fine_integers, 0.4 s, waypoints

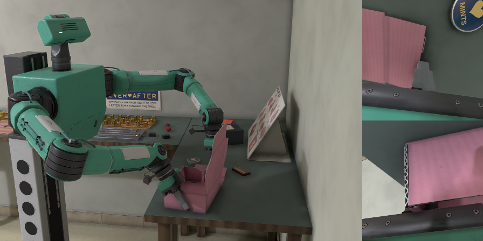R 617 -127 23, 58 1 -82, -3 100 0, 10. L 599 242 28, 1 -4 -100, -4 100 -4, 0. Base. Camera 1064 -1330 714, -34 89 -29, 93 36 -1
61744,-12747,2335,-360,25234,92,984,59923,24201,2831,-564,31341,-650,0,0,0,0

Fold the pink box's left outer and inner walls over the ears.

61950,-12698,1347,-323,25007,93,878,60015,22846,4392,-454,30841,-4989,0,-3,2,-2
